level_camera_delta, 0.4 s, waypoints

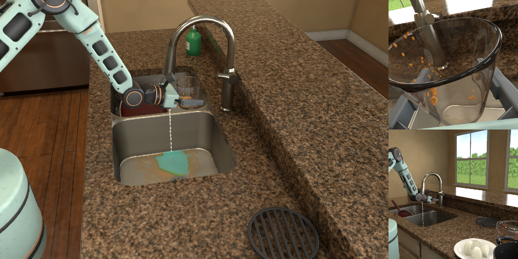R 9 640 1045, 89 26 36, 38 0 -93, 74. Camera 764, 1 60 80, 100 -1 0

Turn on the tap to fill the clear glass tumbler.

R403542508500500500482
